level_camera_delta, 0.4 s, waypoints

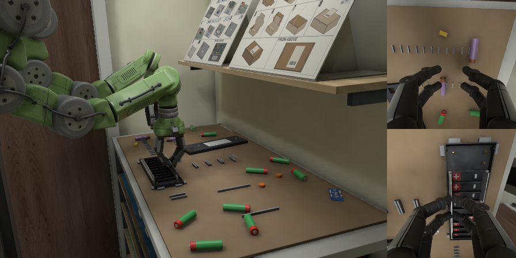R -92 373 1049, -3 100 7, -95 -1 -31, 0, tips 18 -5 146, 18 6 146, -18 6 146, -18 -6 145. L -175 334 1403, 0 100 0, -32 0 95, 40, tips 18 28 147, 18 -27 147, -18 -27 147, -18 28 147. Base. Camera 1279, -1 25 97, 100 5 0

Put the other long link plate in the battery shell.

R502504500494500498501t500513493i500479489m500480489r500515492 L500500500500500500501t500500500i500499500m500499500r500500500 B500500500
